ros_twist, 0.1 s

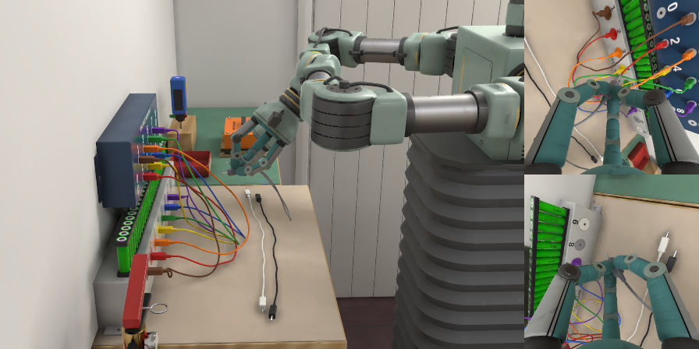R 576 -215 115, 68 -19 -71, -68 20 -71, 4, tips 0 -6 143, 13 4 145, -11 4 145. L 570 47 200, 67 19 -72, 69 21 70, 5, tips 0 7 143, 12 -3 145, -11 -4 145. Base. Camera 549 1194 635, -2 -93 -37, -100 2 0

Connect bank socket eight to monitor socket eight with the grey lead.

right_twist: {linear: {x: 0.051, y: 0.009, z: 0.038}, angular: {x: 0.01, y: -0.07, z: 0.52}}
right_gripper: {position: 0.000}
right_thumb: {thumb_x: 0.000, thumb_y: 0.000, thumb_z: 0.000}
right_index: {index_x: 0.000, index_y: 0.000, index_z: 0.000}
right_middle: {middle_x: 0.000, middle_y: 0.000, middle_z: 0.000}
left_twist: {linear: {x: 0.056, y: -0.191, z: 0.112}, angular: {x: -0.06, y: -0.01, z: -0.61}}
left_gripper: {position: 0.000}
left_thumb: {thumb_x: 0.000, thumb_y: 0.000, thumb_z: 0.000}
left_index: {index_x: 0.000, index_y: 0.000, index_z: 0.000}
left_middle: {middle_x: 0.000, middle_y: 0.000, middle_z: 0.000}
cmd_vel: {linear: {x: 0.000, y: 0.000}, angular: {z: 0.00}}
